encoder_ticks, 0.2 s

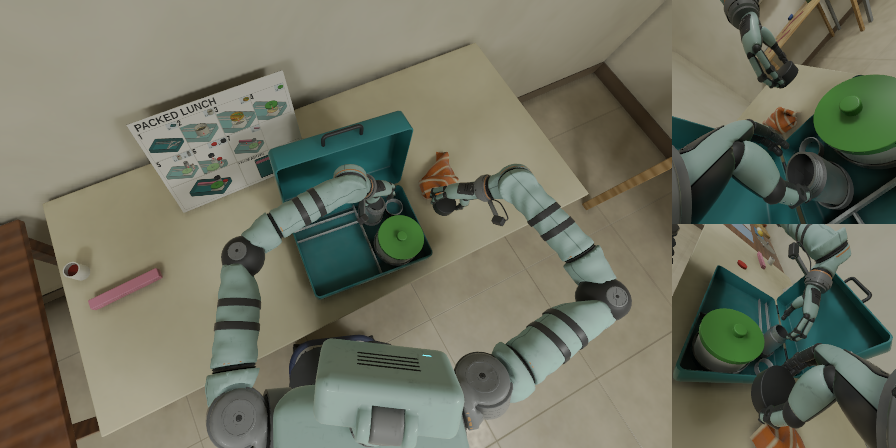R joints 77 88 -61 96 142 -70 -26, 533 -309 941, 0 0 -100, 42 91 0, 53, tips 12 9 105, 17 74 107, 4 74 105. L joints 97 22 -68 68 105 -65 12, 573 -129 910, 1 -1 -100, -34 94 -1, 53, tips 13 -6 105, 19 -72 106, 3 -71 106. Torso joints 171. Base. Camera 214 72 1823, 31 -8 -95, -11 -99 5
2923,3049,1349,3139,3667,1248,1752,53,12,9,105,17,74,107,4,74,105,3155,2296,1280,2822,3241,1306,2181,53,13,-6,105,19,-72,106,3,-71,106,171,0,0,2048

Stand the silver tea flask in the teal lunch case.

2923,3049,1349,3139,3667,1248,1752,38,15,41,98,16,61,107,4,56,102,3169,2298,1288,2817,3257,1290,2185,60,13,-2,105,18,-75,106,3,-75,106,171,0,0,2048
